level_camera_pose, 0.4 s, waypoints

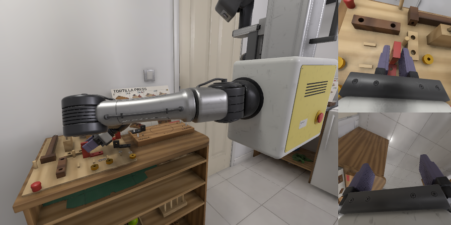R 510 99 1048, 0 100 0, 91 0 -41, 94. L -364 309 606, -76 50 -42, -48 0 88, 22. Base. Camera 367, -1 26 97, 100 2 0
R627525512500600500591500459094 L409577401424550458452500588022 B500500500

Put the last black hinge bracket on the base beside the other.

L415568405427557462454500589022
